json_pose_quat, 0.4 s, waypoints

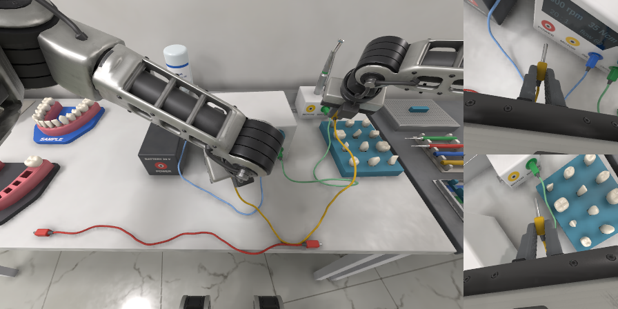R 534 -279 149, 47 -17 -87, -34 -94 0, 14. L 383 9 110, 47 19 -87, 37 -93 0, 14. Base. Head 0 50. Camera 117 0 481, 64 0 -77, 0 -100 0
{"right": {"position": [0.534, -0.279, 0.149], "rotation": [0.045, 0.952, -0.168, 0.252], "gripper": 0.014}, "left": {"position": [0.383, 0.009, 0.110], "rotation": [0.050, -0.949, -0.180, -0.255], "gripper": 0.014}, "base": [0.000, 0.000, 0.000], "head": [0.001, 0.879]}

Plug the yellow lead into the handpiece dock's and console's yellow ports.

{"right": {"position": [0.591, -0.274, 0.081], "rotation": [0.010, 0.965, -0.036, 0.259], "gripper": 0.000}, "left": {"position": [0.405, -0.022, 0.079], "rotation": [0.015, -0.964, -0.059, -0.258], "gripper": 0.000}, "head": [-0.004, 0.875]}
